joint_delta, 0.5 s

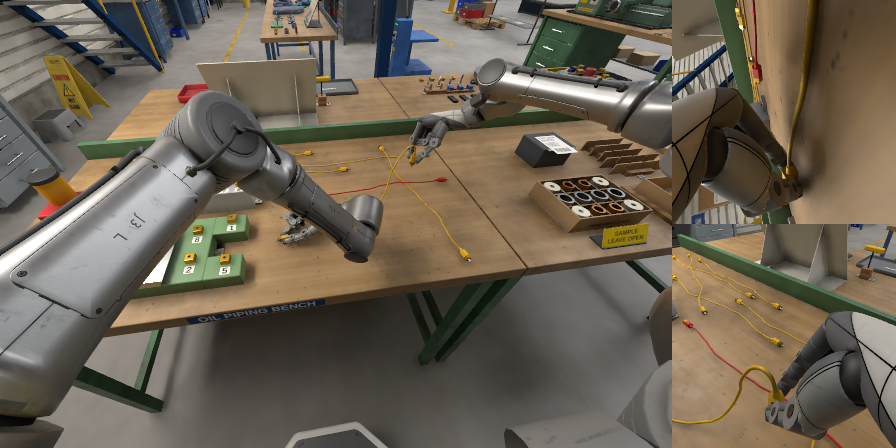R joints 78 71 -77 79 131 -48 -4, 724 -321 153, -21 47 -86, 91 41 0, 2, tips 16 38 135, 17 62 136, 7 49 68, -11 47 60. L joints 102 2 -124 84 81 -100 93, 613 45 12, -17 84 -51, -98 -21 -1, 1, tips 16 -38 134, 17 -62 137, 7 -47 72, -11 -44 63. Torso joints 690. Base. Head -9 46. Camera 135 -15 540, 69 -10 -72, -15 -99 0

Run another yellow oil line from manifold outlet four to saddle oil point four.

R510504490515490516529498t501519494i503481492m500500500r500500500 L548552536569511504512499t502477491i505527488m500499496r499498497 B500500500
